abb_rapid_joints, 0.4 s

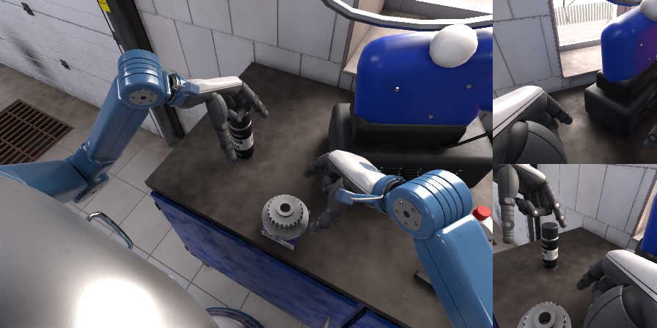R joints 18 50 -22 137 68 -72 34, 497 -125 1055, -23 41 -88, 87 50 1, 80, tips 21 0 177, 21 140 178, 9 62 105, -14 57 93, -31 56 84. L joints 26 29 -23 142 38 -98 63, 557 79 1118, 1 -48 -88, -100 0 -1, 94, tips 21 12 176, 21 -144 178, 9 -62 105, -14 -57 94, -30 -55 85. Torso joints 468. Camera 156 -217 1673, 46 36 -81, 52 -85 -9
T_ROB_R: MoveAbsJ [18.2,50.2,-22.3,137.1,67.8,-71.7,34.5], vmax, fine, tool0;
T_ROB_R: g_MoveTo 80.1;
T_ROB_R: Set_thumb [21.5,-0.5,176.7];
T_ROB_R: Set_index [21.2,139.7,178.1];
T_ROB_R: Set_middle [9.2,62.2,105.0];
T_ROB_R: Set_ring [-14.1,57.3,92.9];
T_ROB_R: Set_little [-30.8,56.1,83.8];
T_ROB_L: MoveAbsJ [25.7,29.2,-22.8,142.1,38.3,-98.2,63.2], vmax, fine, tool0;
T_ROB_L: g_MoveTo 93.6;
T_ROB_L: Set_thumb [21.5,11.8,176.4];
T_ROB_L: Set_index [21.1,-143.8,177.6];
T_ROB_L: Set_middle [9.2,-62.2,105.4];
T_ROB_L: Set_ring [-14.0,-57.1,93.8];
T_ROB_L: Set_little [-30.0,-55.2,84.7];
Set_torso [468.2];

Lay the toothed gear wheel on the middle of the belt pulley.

T_ROB_R: MoveAbsJ [18.4,53.9,-16.9,134.2,76.1,-72.0,30.0], vmax, fine, tool0;
T_ROB_R: g_MoveTo 84.8;
T_ROB_R: Set_thumb [21.6,-3.6,176.7];
T_ROB_R: Set_index [21.3,139.8,178.0];
T_ROB_R: Set_middle [9.2,62.2,105.2];
T_ROB_R: Set_ring [-14.1,57.3,93.9];
T_ROB_R: Set_little [-29.8,55.1,84.8];
T_ROB_L: g_MoveTo 93.2;
T_ROB_L: Set_thumb [21.4,11.6,176.9];
T_ROB_L: Set_index [21.1,-143.4,177.3];
T_ROB_L: Set_middle [9.3,-62.2,105.6];
T_ROB_L: Set_ring [-14.0,-57.2,93.9];
T_ROB_L: Set_little [-30.0,-55.7,84.1];
